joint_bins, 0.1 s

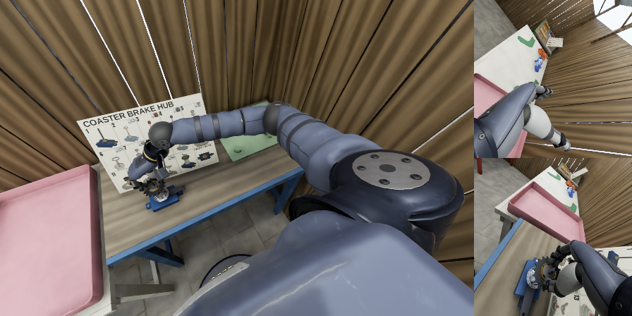R joints 63 27 -79 97 68 -54 -4, 497 26 980, 0 0 -100, 33 94 0, 31, tips 14 24 124, 23 69 125, 7 69 125, -10 40 66, -21 39 59. L joints 28 16 24 143 -5 -95 114, 475 444 1338, 100 1 7, -2 -92 40, 96, tips 15 12 123, 21 -106 124, 4 -106 125, -13 -107 122, -28 -104 102. Torso joints 817. Base. Head -36 55. Camera 107 -43 1518, 47 -34 -81, -59 -80 0

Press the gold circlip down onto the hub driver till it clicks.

135 129 128 133 132 124 132 108 128 128 128 128 129 128 128 129 128 128 128 128 128 128 128 128 128 129 128 128 128 128 255 128 128 128 128 128 128 128 128 128 128 128 128 128 128 128 128 128 128 128 128 128
